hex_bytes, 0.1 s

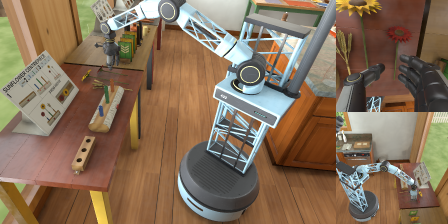R -337 787 1445, -4 99 11, 7 -10 99, 36, tips 0 -31 176, 30 28 178, 0 28 178, -30 29 178. Base. Camera 881, 4 63 77, 100 -7 0

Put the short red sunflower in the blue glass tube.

8518478157EE7BE811C3E800800800800800800800800800800800800800800800
